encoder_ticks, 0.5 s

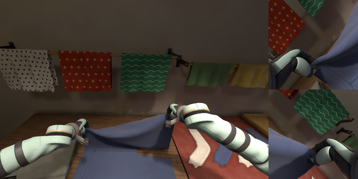R joints 42 66 -17 126 64 -104 92, 541 -308 1011, 33 -8 -94, 92 -21 34, 0, tips 15 38 102, 19 49 105, 4 46 104. L joints 70 48 -61 99 44 -68 83, 633 95 917, 33 -8 -94, -92 21 -34, 1, tips 16 -36 102, 19 -51 105, 3 -49 105. Torso joints 212. Base. Head -14 17. Camera 174 -24 1365, 86 -24 -44, -24 -97 4
2521,2800,1856,3479,2777,863,3100,0,15,38,102,19,49,105,4,46,104,2844,2589,1357,3177,2551,1273,2995,1,16,-36,102,19,-51,105,3,-49,105,212,0,0,2048,1886,2243

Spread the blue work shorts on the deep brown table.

2511,2790,1850,3472,2759,873,3092,0,18,66,84,16,26,93,4,36,99,2836,2582,1351,3167,2539,1284,2994,0,18,-62,86,17,-28,94,4,-38,99,219,0,0,2048,1886,2244
